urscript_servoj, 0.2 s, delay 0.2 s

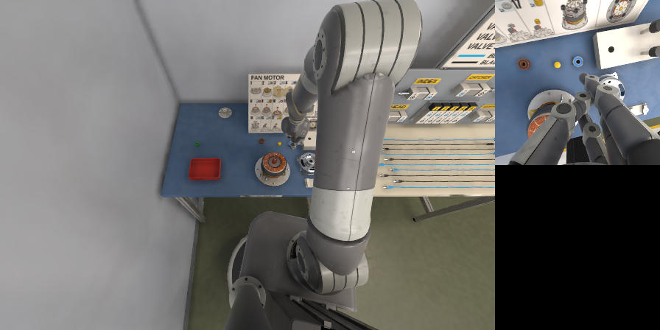R joints -22 31 -11 118 -11 27 101, 564 77 135, 17 -9 -98, -3 -100 9, 0, tips 0 25 171, 30 11 189, 0 41 192, -30 7 188. Torso joints 873. Base. Camera 3 170 873, 46 10 -88, 21 -98 0
servoj([-0.3863, 0.5412, -0.1919, 2.0607, -0.1978, 0.4719, 1.7691])
rq_move(255)
set_thumb([0.000, 0.025, 0.171])
set_index([0.030, 0.011, 0.189])
set_middle([0.000, 0.041, 0.192])
set_ring([-0.030, 0.007, 0.188])
set_torso([0.873])
set_base([0.000, 0.000, 0.0000])

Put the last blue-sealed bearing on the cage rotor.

servoj([-0.3432, 0.6739, -0.1552, 2.0575, -0.2011, 0.2748, 1.7961])
set_thumb([0.000, 0.039, 0.156])
set_index([0.030, 0.012, 0.189])
set_middle([0.000, 0.026, 0.192])
set_ring([-0.030, 0.013, 0.189])
